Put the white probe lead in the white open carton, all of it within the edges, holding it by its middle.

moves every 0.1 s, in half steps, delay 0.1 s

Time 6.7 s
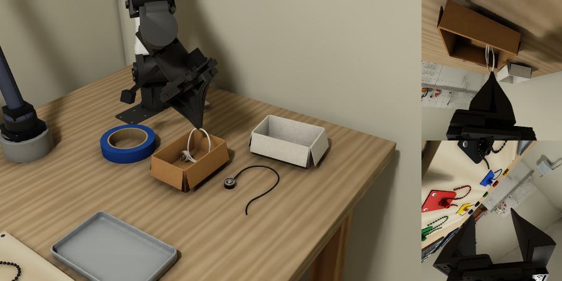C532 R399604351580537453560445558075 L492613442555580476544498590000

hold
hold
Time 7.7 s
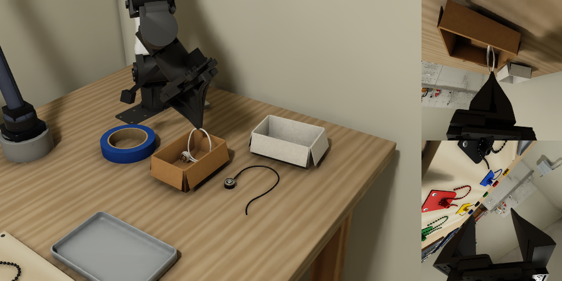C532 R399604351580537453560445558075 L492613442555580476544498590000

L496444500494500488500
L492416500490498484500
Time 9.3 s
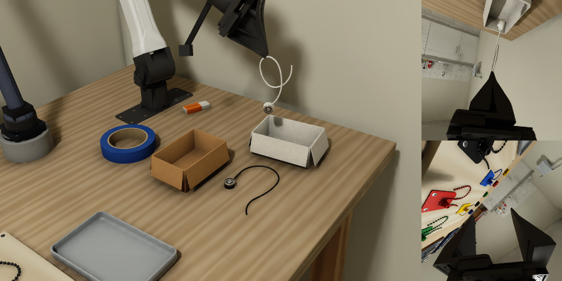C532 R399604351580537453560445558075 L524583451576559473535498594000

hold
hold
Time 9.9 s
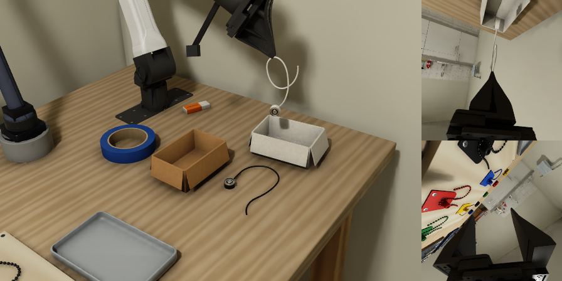C532 R399604351580537453560445558075 L527584451576559474534498594000

hold
hold
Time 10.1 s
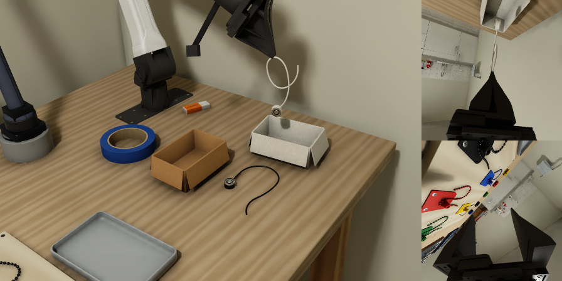C532 R399604351580537453560445558075 L527584451576559474534498594000

hold
hold
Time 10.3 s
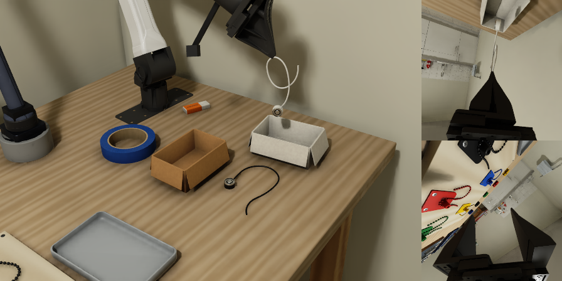C532 R399604351580537453560445558075 L527584451576559474534498594000

hold
L496524498506500514500
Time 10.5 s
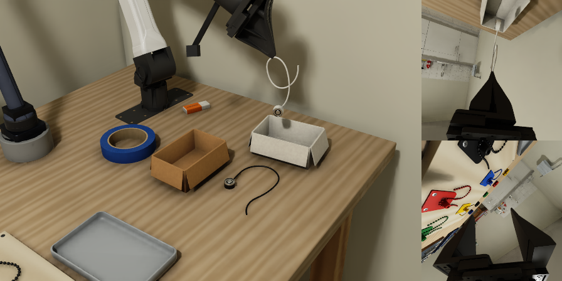C532 R399604351580537453560445558075 L527584451576559474534498594000

L492548496509500528500
L488562496513500536500
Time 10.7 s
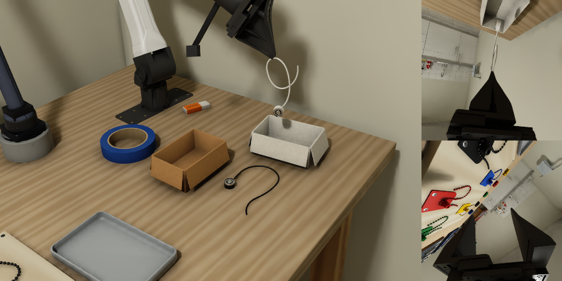C532 R399604351580537453560445558075 L527585451575562474534498594000

L488564496515498538500
L490562496515498538500
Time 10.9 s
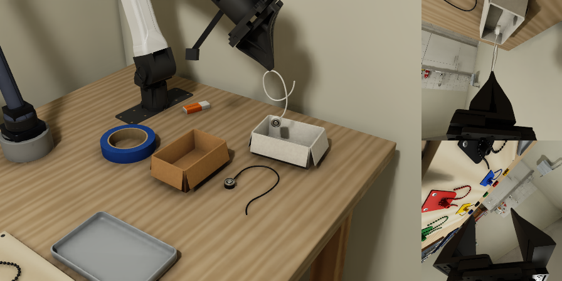C532 R399604351580537453560445558075 L526591451566571477535497594000

L494564492513498538500
L502574488513498538500
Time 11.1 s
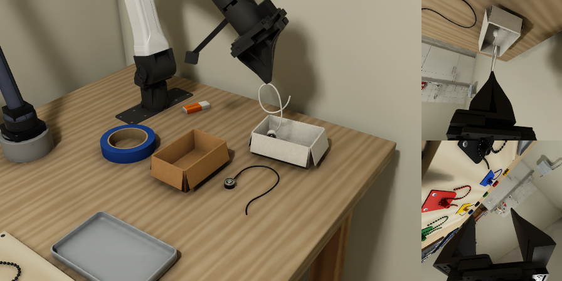C532 R399604351580537453560445558075 L524597451557580482535497594000

L510584482513498536500
L514586484509498530500
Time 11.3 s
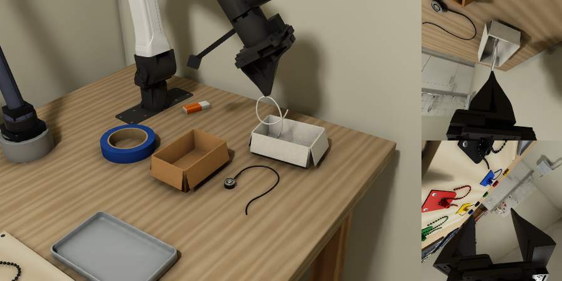C532 R399604351580537453560445558075 L524604450546587486535497594000

L510578490507500522500
L514558512
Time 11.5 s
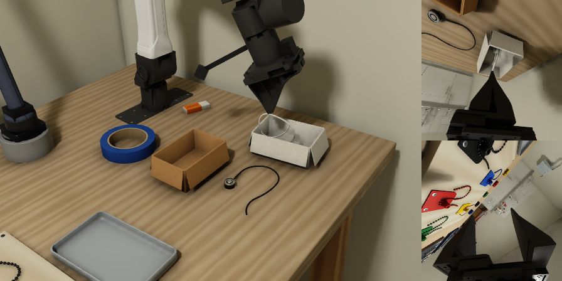C532 R399604351580537453560445558075 L526612448537592489534497594000

L517544532
L517538546
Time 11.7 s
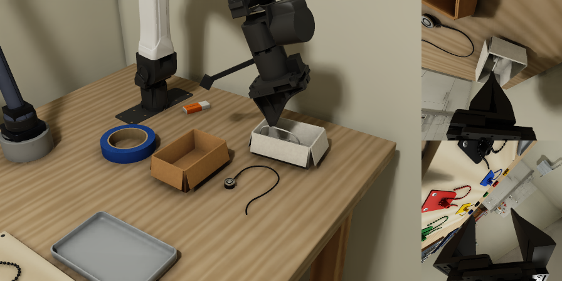C532 R399604351580537453560445558075 L527618448533594491535497594000

L515542544
L509548532500500502500
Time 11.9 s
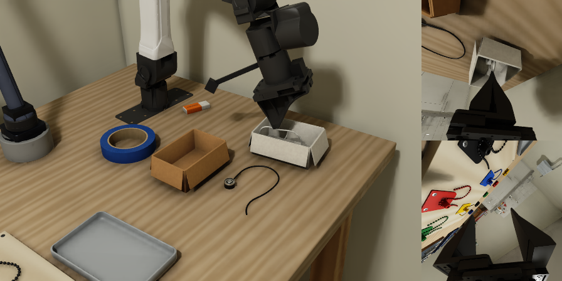C532 R399604351580537453560445558075 L529621452533594491534497594000

L506548518
L502536508
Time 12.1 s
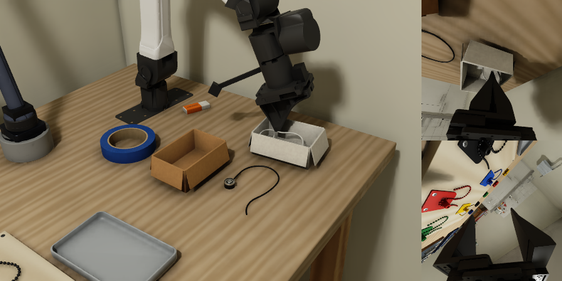C532 R399604351580537453560445558075 L530625456533594491534497594000

hold
hold
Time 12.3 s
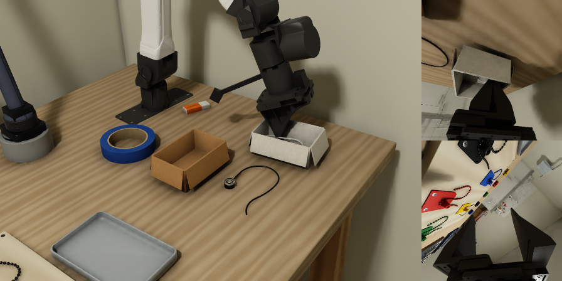C532 R399604351580537453560445558075 L530629457533594491534497594000

hold
hold
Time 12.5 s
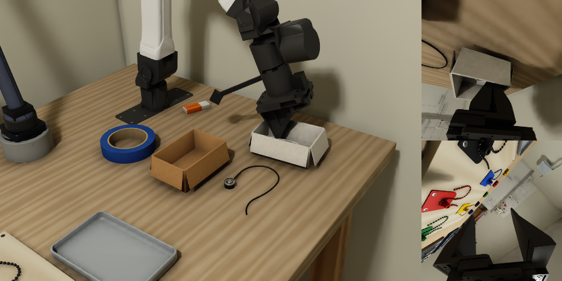C532 R399604351580537453560445558075 L530629457533594491534497594000

hold
hold
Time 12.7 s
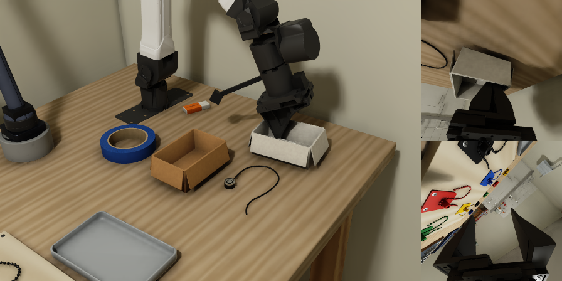C532 R399604351580537453560445558075 L530629457533594491534497594000

hold
hold
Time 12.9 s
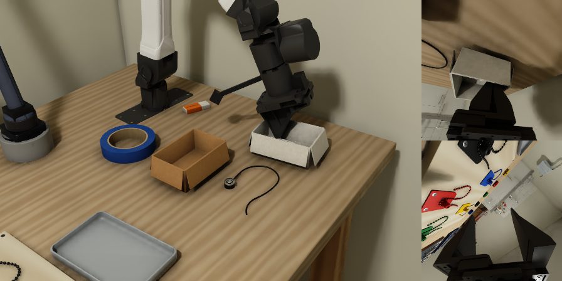C532 R399604351580537453560445558075 L530629457533594491534497594000

hold
hold
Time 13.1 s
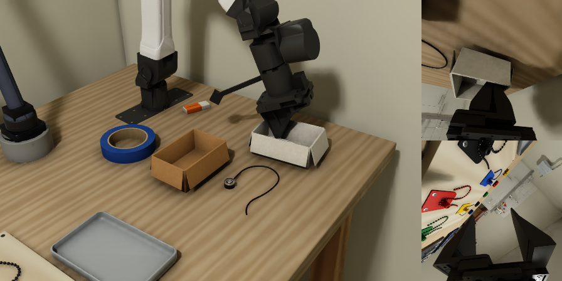C532 R399604351580537453560445558075 L530629457533594491534497594000

L500504500500500502514
hold
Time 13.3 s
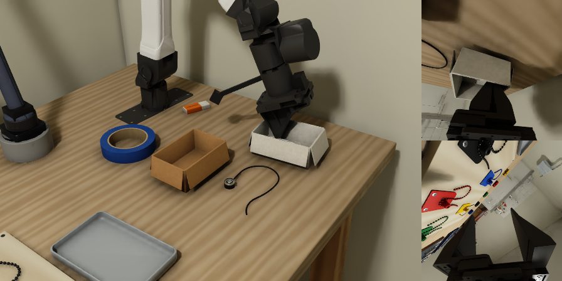C532 R399604351580537453560445558075 L530629457533594491534497594000

hold
hold
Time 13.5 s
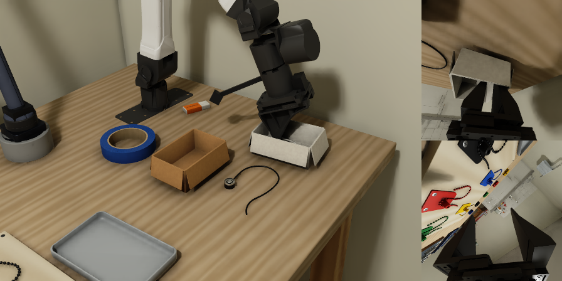C532 R399604351580537453560445558075 L530630457532594491534497594014

L498492500
L496472500
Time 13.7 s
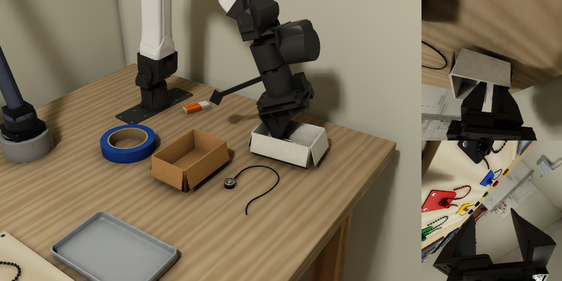C532 R399604351580537453560445558075 L530630457532594491534497594014

L492448500498500500500
L490424498
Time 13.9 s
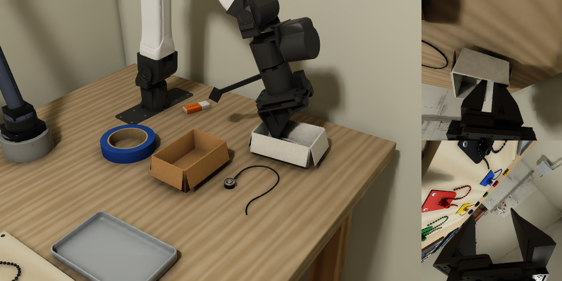C532 R399604351580537453560445558075 L529627457532595492534497594014

L480408499494500492500
L470404503492502484500
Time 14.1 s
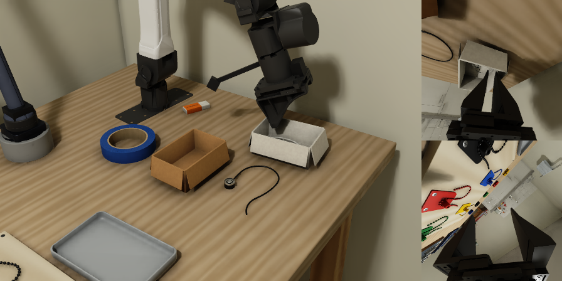C532 R399604351580537453560445558075 L529620457532594491534497594014

L460406509493502478500
L456412513491500476500
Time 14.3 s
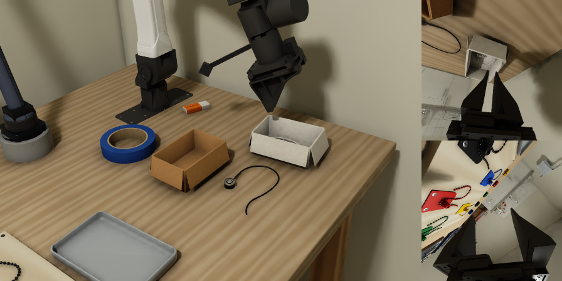C532 R399604351580537453560445558075 L526611457538592488535498594014

L456422517491500476540
L459436519493500478540
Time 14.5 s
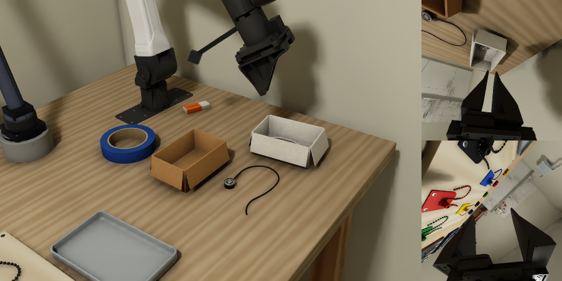C532 R399604351580537453560445558075 L522602458546587485535498594014

L470456515496500484540
L482480512498498494535
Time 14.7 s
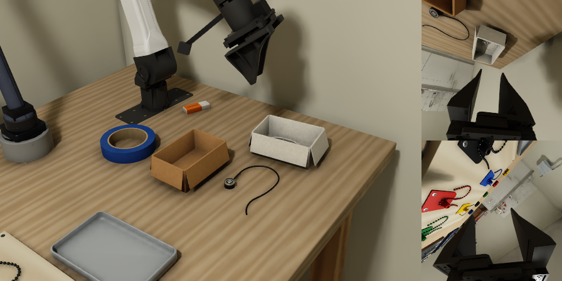C532 R399604351580537453560445558075 L518596460552583482535498594051

hold
L496502502502500500500
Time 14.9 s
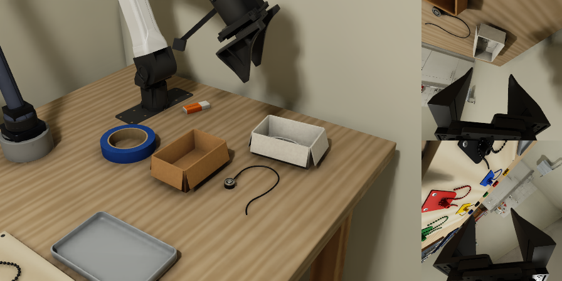C532 R399604351580537453560445558075 L517595460554582482534498594075

hold
hold
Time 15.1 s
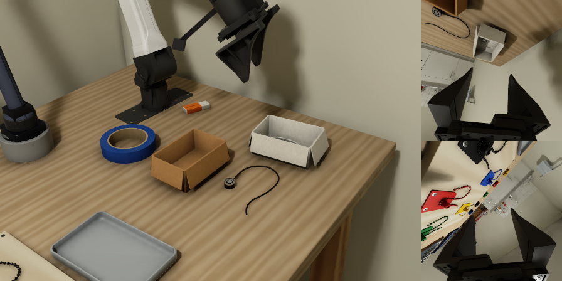C532 R399604351580537453560445558075 L517595460554582482535498594075

hold
hold
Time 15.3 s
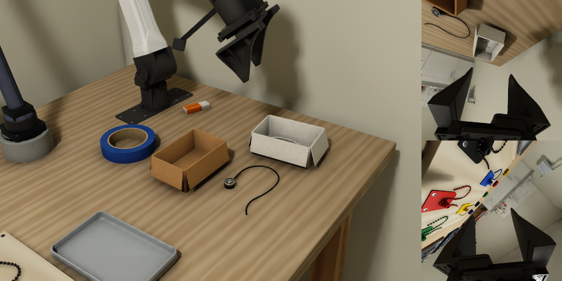C532 R399604351580537453560445558075 L517595460554582482535498594075

hold
hold
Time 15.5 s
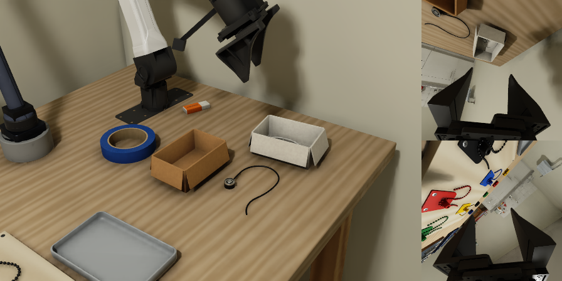C532 R399604351580537453560445558075 L517595460554582482535498594075

hold
hold
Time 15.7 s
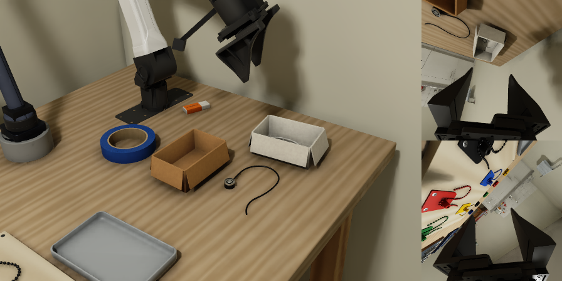C532 R399604351580537453560445558075 L517595460554582482535498594075

done
